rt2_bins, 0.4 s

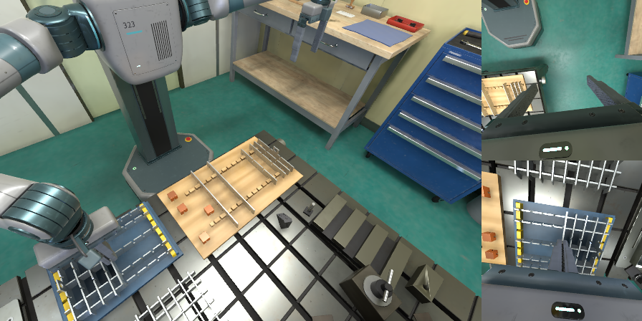R 602 -441 73, -1 0 -100, -3 -100 0, 3. L 480 448 300, 0 0 -100, 0 100 0, 128. Base. Camera 907 -340 662, -42 48 -77, 69 72 8

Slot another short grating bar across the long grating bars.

0 127 129 122 129 126 128 255 128 128 128 128 128 128 0 128 128 128
